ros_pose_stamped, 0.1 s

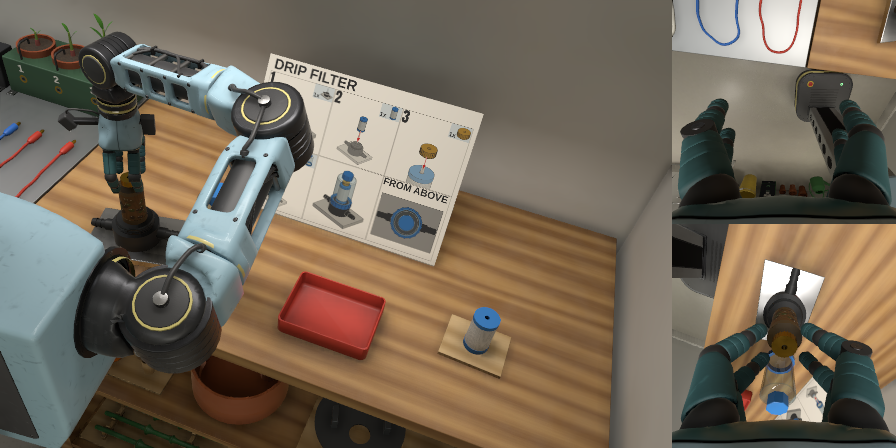R 444 20 162, -1 0 -100, 93 36 -1, 34, tips 18 -25 131, 19 25 131, -19 25 131, -19 -25 131. L 287 330 234, 0 0 -100, 0 -100 0, 112, tips 19 66 131, 19 -66 131, -19 -66 131, -19 66 131. Base. Camera -304 -441 896, 71 9 -69, 23 -97 11
right_pose: {position: {x: 0.4442, y: 0.0199, z: 0.1620}, orientation: {x: -0.566, y: -0.825, z: 0.002, w: 0.003}}
right_gripper: {position: 0.0339}
right_thumb: {thumb_x: 0.0184, thumb_y: -0.0249, thumb_z: 0.1313}
right_index: {index_x: 0.0186, index_y: 0.0252, index_z: 0.1312}
right_middle: {middle_x: -0.0186, middle_y: 0.0255, middle_z: 0.1315}
right_ring: {ring_x: -0.0186, ring_y: -0.0250, ring_z: 0.1309}
left_pose: {position: {x: 0.2870, y: 0.3299, z: 0.2335}, orientation: {x: 1.000, y: 0.000, z: -0.001, w: 0.001}}
left_gripper: {position: 0.1117}
left_thumb: {thumb_x: 0.0186, thumb_y: 0.0661, thumb_z: 0.1310}
left_index: {index_x: 0.0186, index_y: -0.0661, index_z: 0.1310}
left_middle: {middle_x: -0.0186, middle_y: -0.0661, middle_z: 0.1310}
left_ring: {ring_x: -0.0186, ring_y: 0.0661, ring_z: 0.1310}
base: {forward: 0.0000, left: 0.0000, turn_left: 0.000}

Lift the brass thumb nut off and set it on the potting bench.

right_pose: {position: {x: 0.4466, y: 0.0239, z: 0.1615}, orientation: {x: -0.793, y: -0.610, z: 0.000, w: 0.000}}
right_gripper: {position: 0.0338}
right_thumb: {thumb_x: 0.0184, thumb_y: -0.0248, thumb_z: 0.1313}
right_index: {index_x: 0.0186, index_y: 0.0251, index_z: 0.1312}
right_middle: {middle_x: -0.0186, middle_y: 0.0260, middle_z: 0.1317}
right_ring: {ring_x: -0.0186, ring_y: -0.0252, ring_z: 0.1310}
left_pose: {position: {x: 0.2872, y: 0.3298, z: 0.2336}, orientation: {x: 1.000, y: 0.000, z: -0.001, w: 0.001}}
base: {forward: -0.0001, left: -0.0001, turn_left: 0.000}
